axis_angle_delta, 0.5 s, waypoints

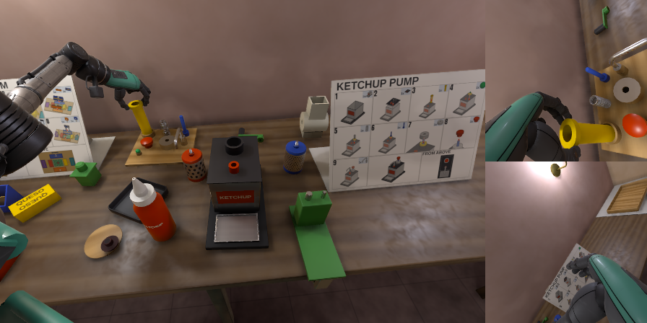R 421 -264 584, 45 81 -37, 79 -55 -26, 96, tips 15 -12 123, 21 106 124, 4 106 125, -13 107 122, -28 104 102. L 605 633 145, 20 30 -93, -83 56 0, 41, tips 15 -18 124, 24 -73 125, 6 -74 125, -10 -40 65, -21 -39 58. Base. Head 22 39. Camera 125 33 518, 65 29 -70, 37 -93 -4

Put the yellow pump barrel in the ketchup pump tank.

right position: -0.1 0.0 0.0
left position: -0.2 -1.5 5.1; rotation: 0.30 0.30 -0.90 3.0; gripper: 2.5; thumb: 0.1 -1.5 -0.2; index: -0.1 0.7 -0.1; middle: 0.0 0.6 -0.2; ring: 0.0 0.0 -0.6; little: 0.0 -0.1 -0.4
base: 0.0 0.0 0.0
